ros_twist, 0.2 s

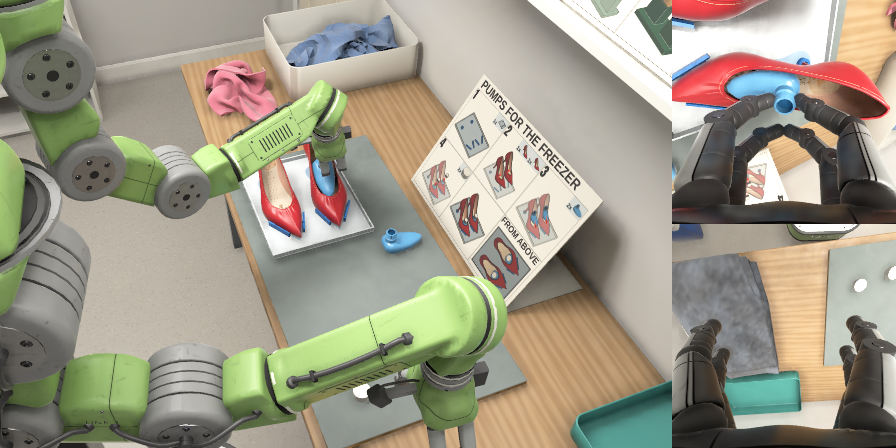R 480 -253 255, 0 0 -100, 0 100 0, 126, tips 18 -74 147, 18 74 147, -18 74 147, -18 -74 147. L 532 463 116, 16 43 -89, 3 90 44, 17, tips 19 17 147, 18 -16 147, -18 -6 143, -18 7 144. Base. Camera 262 -594 1041, 18 67 -72, 97 -26 0

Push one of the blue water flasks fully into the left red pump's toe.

right_twist: {linear: {x: 0.000, y: 0.000, z: 0.000}, angular: {x: 0.00, y: 0.00, z: 0.00}}
right_gripper: {position: 0.126}
right_thumb: {thumb_x: 0.000, thumb_y: 0.000, thumb_z: 0.000}
right_index: {index_x: 0.000, index_y: 0.000, index_z: 0.000}
right_middle: {middle_x: 0.000, middle_y: 0.000, middle_z: 0.000}
right_ring: {ring_x: 0.000, ring_y: 0.000, ring_z: 0.000}
left_twist: {linear: {x: 0.000, y: -0.019, z: -0.062}, angular: {x: -0.15, y: -0.04, z: 0.05}}
left_gripper: {position: 0.002}
left_thumb: {thumb_x: 0.000, thumb_y: 0.000, thumb_z: 0.000}
left_index: {index_x: 0.000, index_y: 0.000, index_z: 0.000}
left_middle: {middle_x: 0.000, middle_y: 0.000, middle_z: 0.000}
left_ring: {ring_x: 0.000, ring_y: 0.000, ring_z: 0.000}
cmd_vel: {linear: {x: 0.000, y: 0.000}, angular: {z: 0.00}}
